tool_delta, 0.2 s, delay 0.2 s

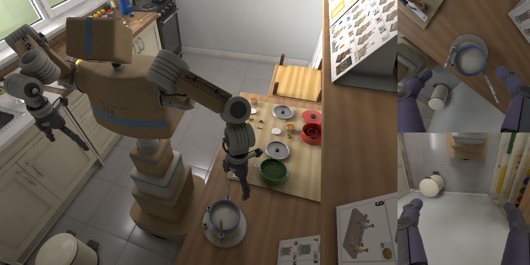R -493 565 493, 0 100 0, 95 0 -32, 126, tips 0 -74 146, 0 74 147. L 76 684 384, 0 100 0, 43 0 -90, 102, tips 0 59 146, 0 -59 147. Base. Camera 957, -5 74 67, 100 7 0

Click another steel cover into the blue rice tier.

R500500500500500500500 L593458507500500502473t500490500i500520500 B500500500
